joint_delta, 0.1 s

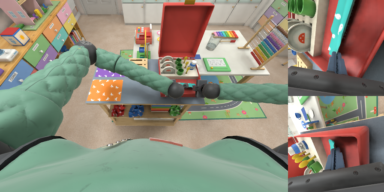R joints 74 74 -117 132 9 -56 2, 575 -367 793, 64 0 -77, -77 1 -64, 2. L joints 72 9 -110 114 -154 93 24, 577 -177 793, 64 -1 -77, -77 0 -64, 2. Torso joints 715. Base. Head 0 60. Camera 128 -6 1457, 49 0 -87, 0 -100 0

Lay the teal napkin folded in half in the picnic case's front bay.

R497500499501494499503498 L504497492501501499509498 B500500500
